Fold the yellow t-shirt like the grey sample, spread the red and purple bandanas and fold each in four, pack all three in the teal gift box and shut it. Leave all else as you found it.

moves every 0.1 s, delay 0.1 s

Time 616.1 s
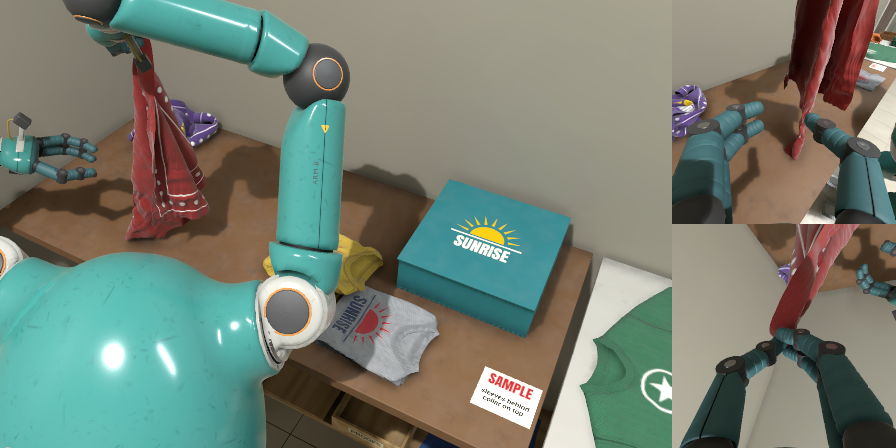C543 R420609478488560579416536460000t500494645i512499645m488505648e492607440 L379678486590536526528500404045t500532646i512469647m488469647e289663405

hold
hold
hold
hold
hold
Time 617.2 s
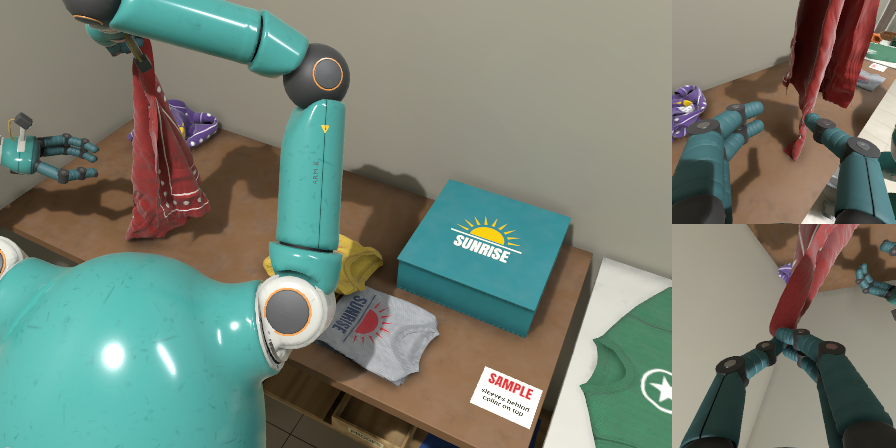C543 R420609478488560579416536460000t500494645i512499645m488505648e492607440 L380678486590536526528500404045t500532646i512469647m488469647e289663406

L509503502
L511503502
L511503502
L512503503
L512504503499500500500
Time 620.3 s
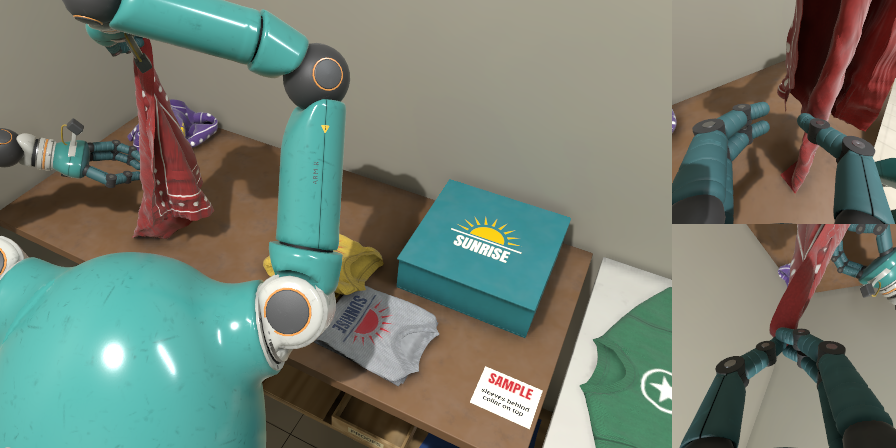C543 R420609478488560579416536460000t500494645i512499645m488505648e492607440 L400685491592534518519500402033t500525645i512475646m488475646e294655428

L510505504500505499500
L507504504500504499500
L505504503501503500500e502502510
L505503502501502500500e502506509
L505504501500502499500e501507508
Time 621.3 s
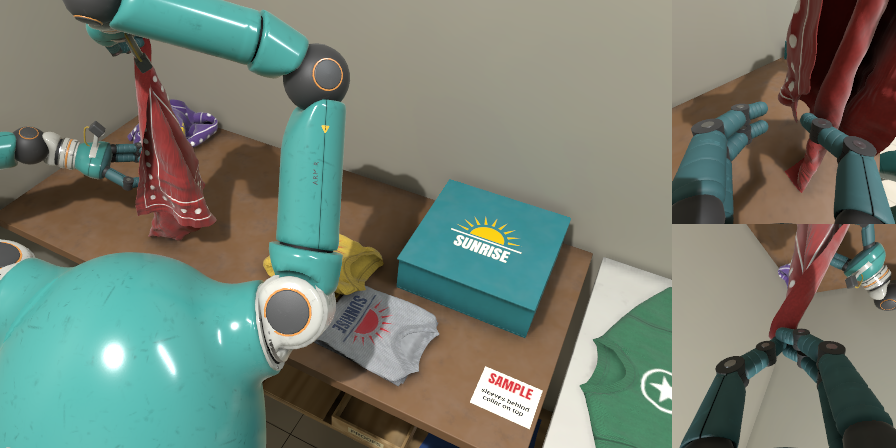C543 R420609478488560579416536460000t500494645i512499645m488505648e492607440 L408690494595532506506500400036t500527646i512474646m488474646e298657441

hold
L500500500
hold
hold
hold
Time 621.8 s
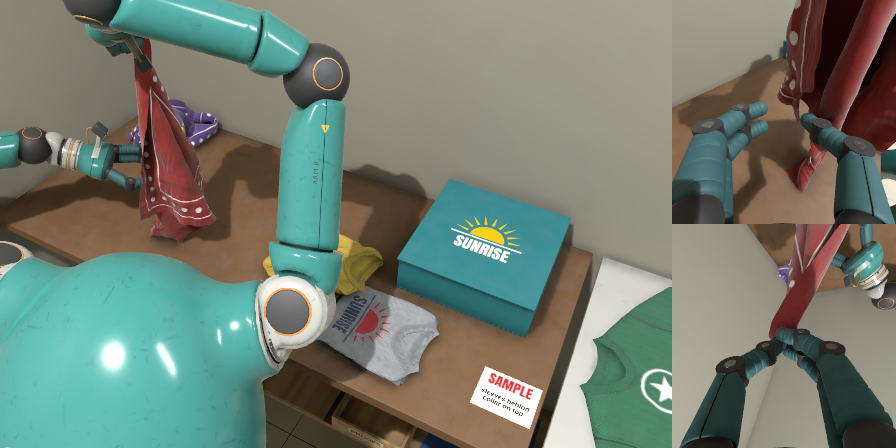C543 R420609478488560579416536460000t500494645i512499645m488505648e492607440 L408690494595532505505500400036t500527646i512474646m488474646e298658441

hold
hold
hold
L501498500
L503496499
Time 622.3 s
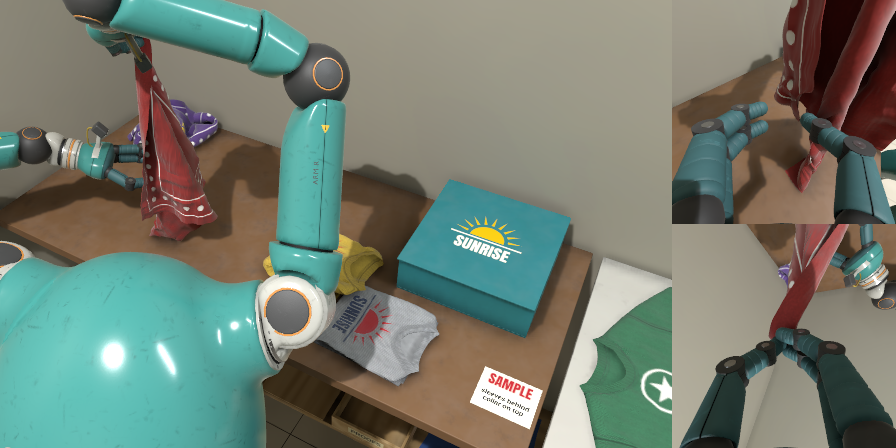C543 R420609478488560579416536460000t500494645i512499645m488505648e492607440 L408690494595532505505500400036t500527646i512474646m488474646e298658441

L504494499
L504493499
L504494499
L503495499
L502497499
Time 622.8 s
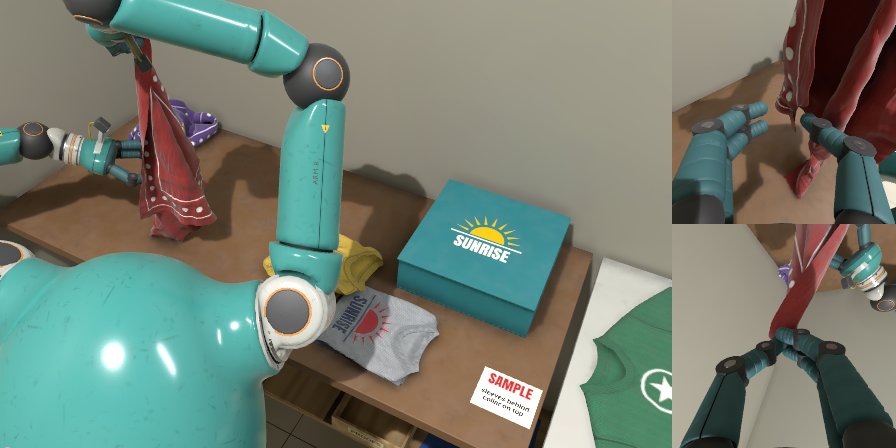C543 R420609478488560579416536460000t500494645i512499645m488505648e492607440 L410687494595532505505500400036t500527646i512474646m488474646e299658442

hold
hold
hold
hold
hold
hold
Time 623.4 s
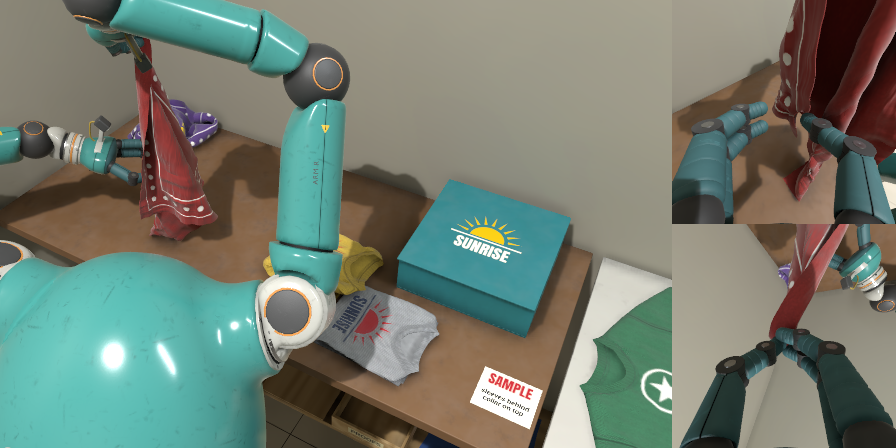C543 R420609478488560579416536460000t500494645i512499645m488505648e492607440 L411687494595532505505500400036t500527646i512474646m488474646e299657442

hold
hold
hold
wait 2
L500498500t500495500i500505500m500504500
L500497500
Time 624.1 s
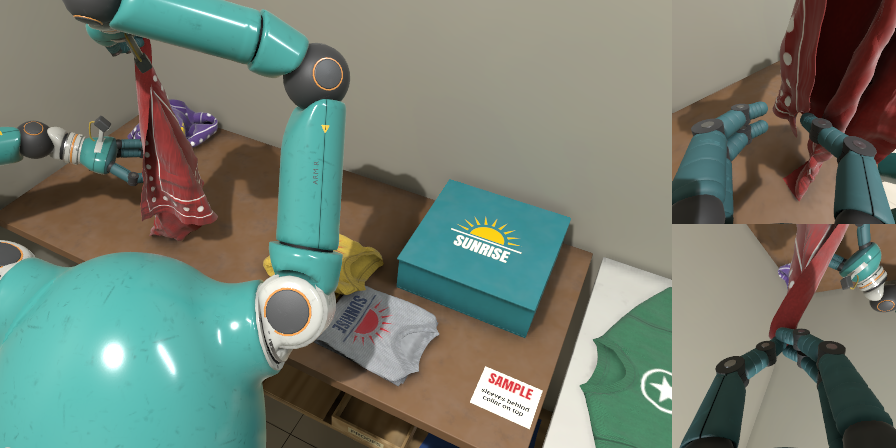C543 R420609478488560579416536460000t500494645i512499645m488505648e492607440 L411687494595532505505500400036t500527646i512474646m488474646e299657442

L499495500t500495500i500505500m500504500
L499495499t500495500i500505500m500504500
L500495499t500495500i500505500m500504500
L500496499t500495500i500505500m500504500
Lt500495500i500505500m500504500
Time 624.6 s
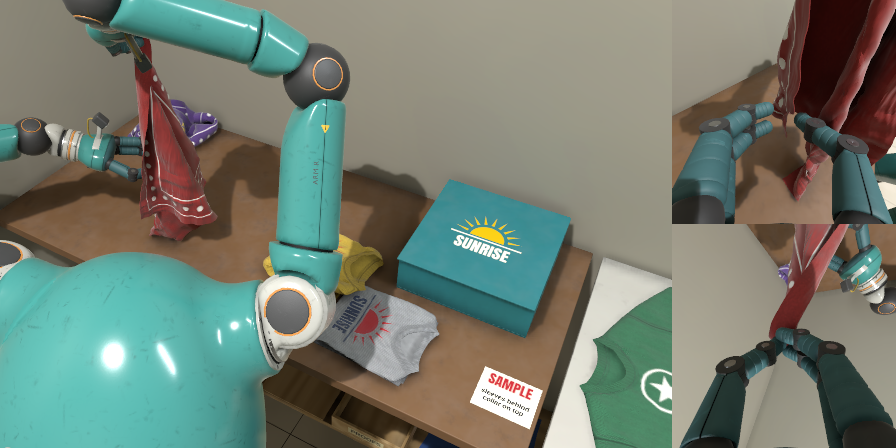C543 R420609478488560579416536460000t500494645i512499645m488505648e492607440 L410684493595532505505500400021t500519646i512482646m488480646e299657442

L500499500t500495500i500505500m500504500
Lt500495500i500505500m500504500
Lt500495500i500505500m500504500
Lt500495500i500505500m500504500
Lt500495500i500505500m500504500
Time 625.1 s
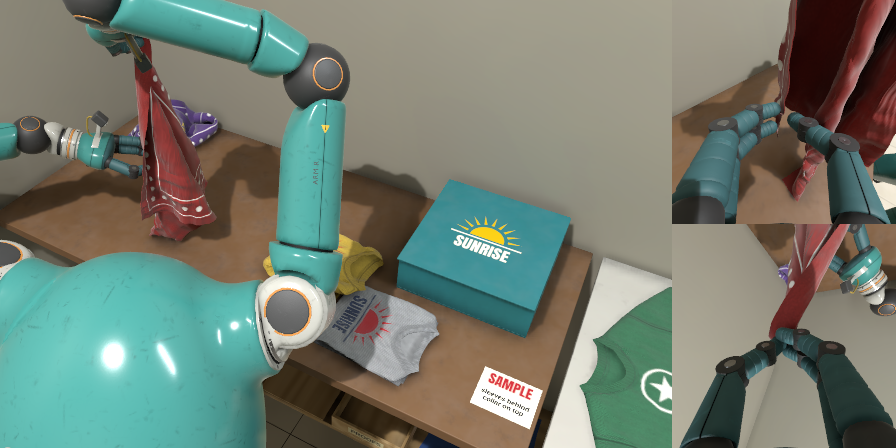C543 R420609478488560579416536460000t500494645i512499645m488505648e492607440 L410684493595532505505500400007t500512646i512489647m488486646e298657441

Lt500495500i500505500m500504500
Lt500495500i500505500m500504500
Lt500495500i500505500m500504500
Lt500495499i500506499m500504500
Lt500495499i500507499m500505500
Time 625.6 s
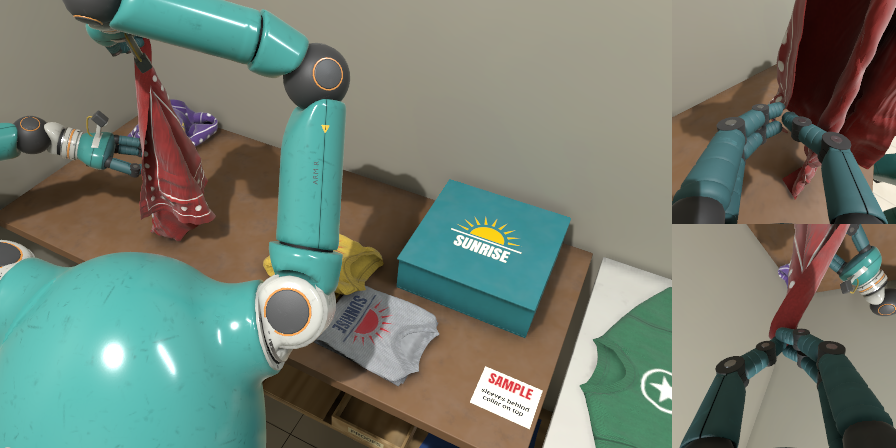C543 R420609478488560579416536460000t500494645i512499645m488505648e492607440 L410684493595532505505500400000t500506646i512493648m488492646e298657441

Lt500497498i500503498m500505500
Li500503498m500505500
Lt500496498i500505498m500501500
Lt500491497i500509497m500503498
Lt500487494i500512495m500506496
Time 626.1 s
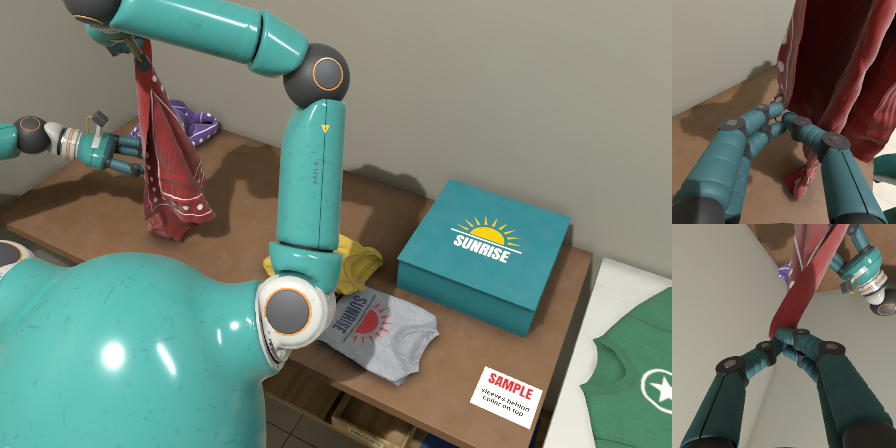C543 R420609478488560579416536460000t500494645i512499645m488505648e492607440 L410684493595532505505500400000t500506646i512493648m488496647e298657441

Lt500484491i500515493m500509495
Lt500484492
hold
Lt500486493
hold
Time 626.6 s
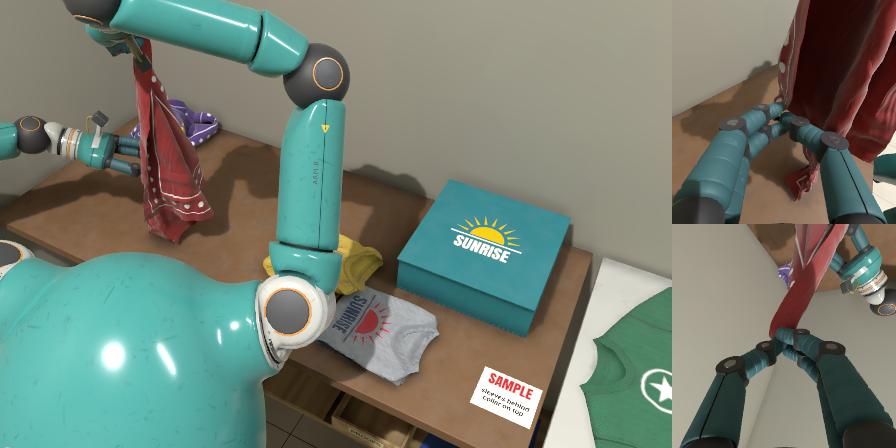C543 R420609478488560579416536460000t500494645i512499645m488505648e492607440 L410684493595532505505500400000t500504646i512494648m488498645e298657441

hold
hold
hold
hold
hold
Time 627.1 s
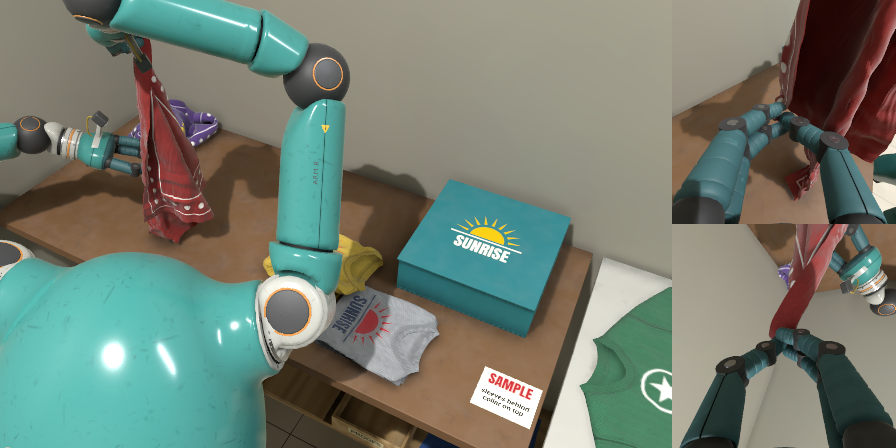C543 R420609478488560579416536460000t500494645i512499645m488505648e492607440 L410684493595532505505500400000t500504646i512494648m488498645e298657441

hold
Lt500488493i500513494m500505497
Lt500500497i500502497m500496500
Lt500515499i500488498m500484501
Lt500520500i500482499m500482501
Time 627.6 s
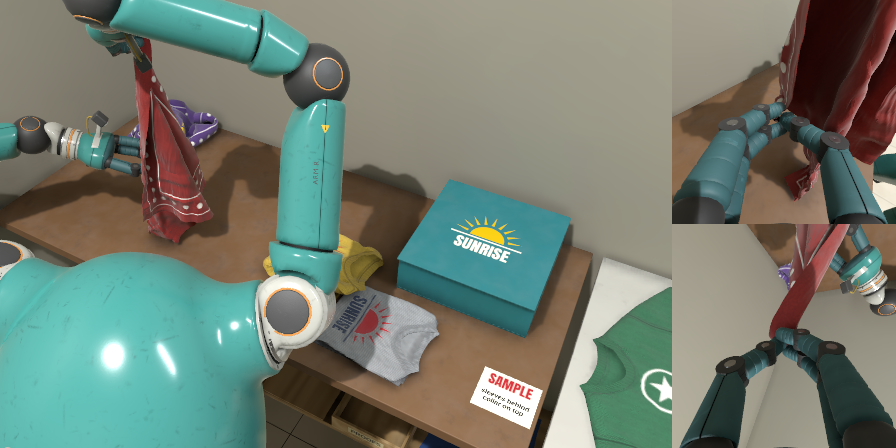C543 R420609478488560579416536460000t500494645i512499645m488505648e492607440 L410684493595532505505500400000t500504645i512494647m488497645e298657441

Lt500520501i500482500m500483501
Lt500510501i500490501
hold
hold
hold
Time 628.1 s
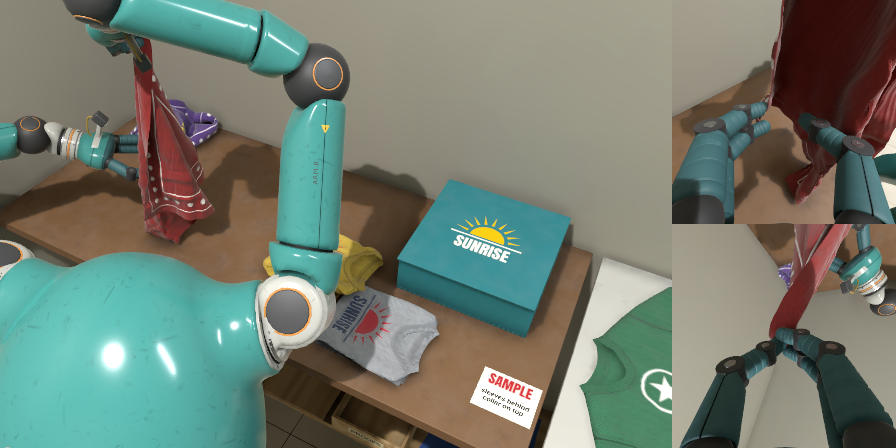C543 R420609478488560579416536460000t500494645i512499645m488505648e492607440 L410684493595532505505500400032t500525646i512476647m488477646e298657441

hold
hold
hold
hold
hold
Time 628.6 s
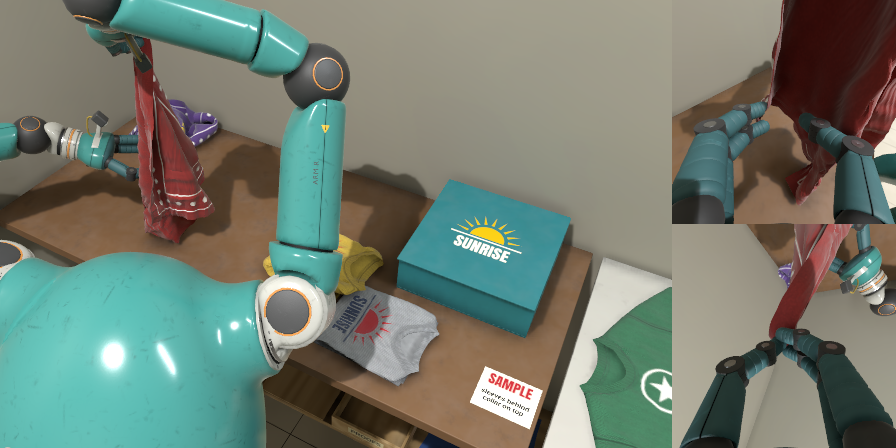C543 R420609478488560579416536460000t500494645i512499645m488505648e492607440 L410684493595532505505500400033t500525646i512475647m488476646e298657441

hold
L502501500
L504502500
L505502500
L505502500
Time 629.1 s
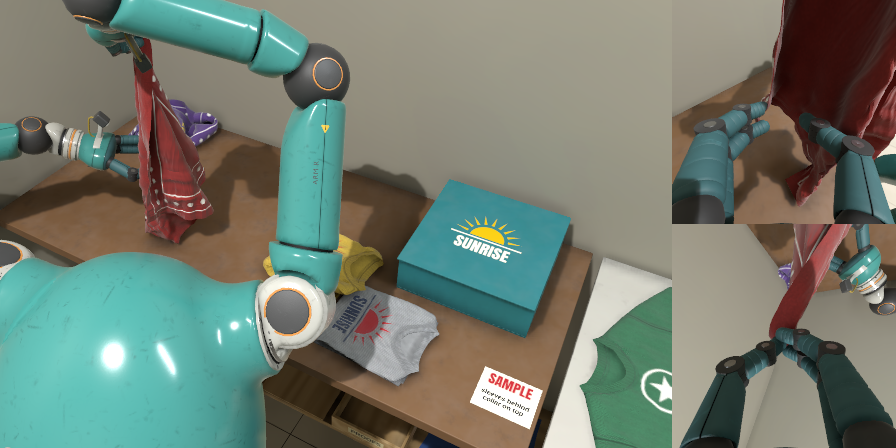C543 R420609478488560579416536460000t500494645i512499645m488505648e492607440 L411684493595532505505500400033t500525646i512475647m488476646e299657442

L505502500
L505502501
L505502501
L503501500
hold
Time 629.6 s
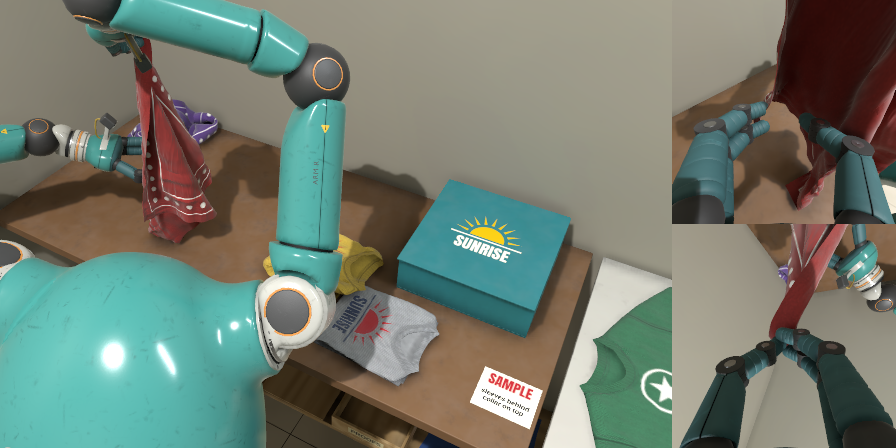C543 R420609478488560579416536460000t500494645i512499645m488505648e492607440 L414685494595532505505500400033t500525646i512475647m488476646e300658445

hold
L500500500
hold
hold
hold
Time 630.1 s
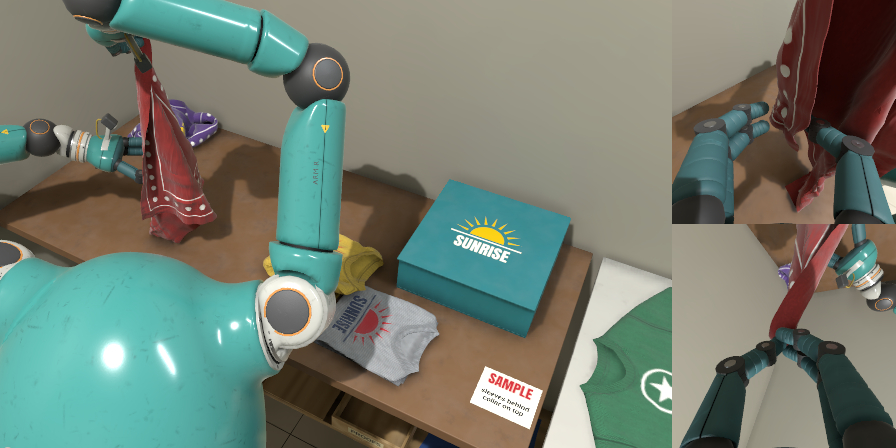C543 R420609478488560579416536460000t500494645i512499645m488505648e492607440 L414685493595532505505500400033t500525646i512475647m488476646e300658445

hold
hold
hold
hold
hold
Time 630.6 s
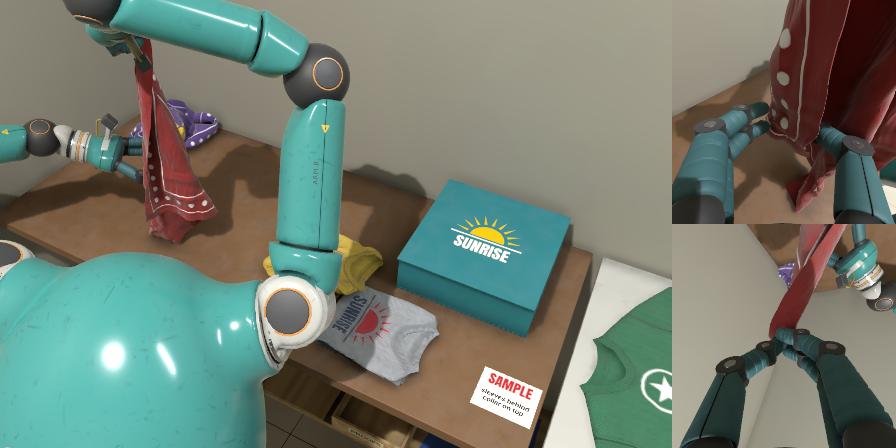C543 R420609478488560579416536460000t500494645i512499645m488505648e492607440 L414685493595532505505500400033t500525646i512475647m488476646e300658445

hold
hold
hold
hold
hold
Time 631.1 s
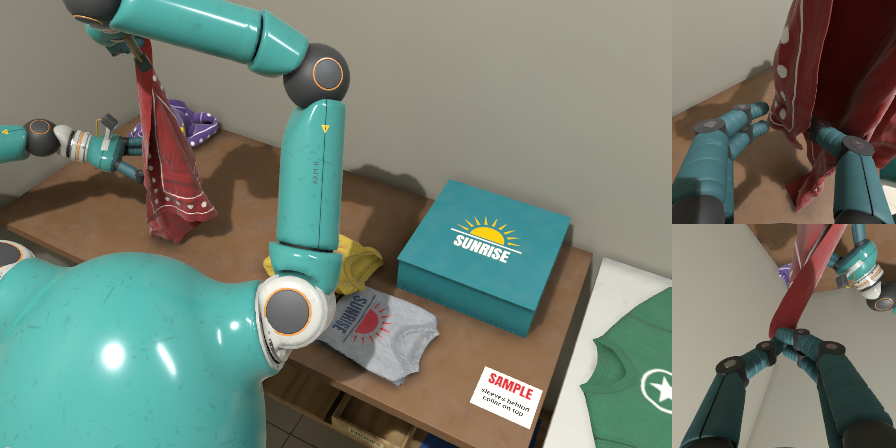C543 R420609478488560579416536460000t500494645i512499645m488505648e492607440 L414685493595532505505500400033t500525646i512475647m488476646e300658445

hold
hold
hold
hold
hold
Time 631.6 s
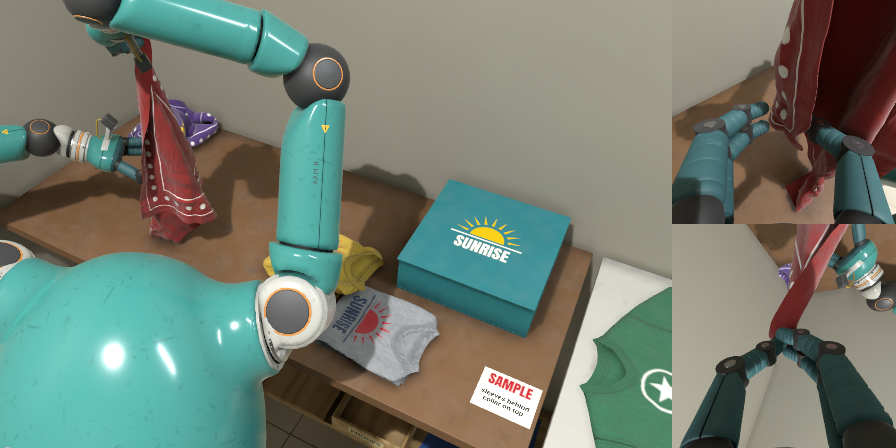C543 R420609478488560579416536460000t500494645i512499645m488505648e492607440 L414685493595532505505500400033t500525646i512475647m488476646e300658445

L499501500t500496500i500504500m500503500
L499502500t500494500i500506500m500505500
L499502500t500494500i500506500
L499502500t500494500i500506500m500505500
Lt500494500i500506500m500505500
